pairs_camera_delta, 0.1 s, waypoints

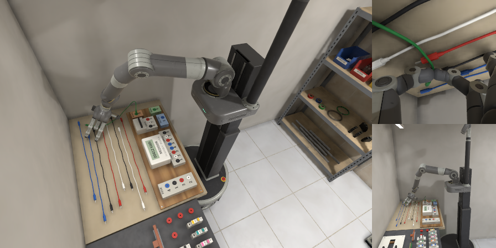R -571 15 1311, -52 64 57, 0 67 -74, 0, tips 0 -11 159, 30 97 175, 0 7 161, -30 95 176. Base. Camera 1952, 11 -64 -76

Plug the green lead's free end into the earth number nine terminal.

position x=+1 y=+4 z=+2 rotation rx=+1.6 ry=-0.4 rz=-0.2 thumb thumb_x=+0 thumb_y=-3 thumb_z=-3 index index_x=+0 index_y=+17 index_z=-10 middle middle_x=+0 middle_y=+0 middle_z=-5 ring ring_x=+0 ring_y=+20 ring_z=-11 | base forward=+1 left=+0 turn_left=+0.0
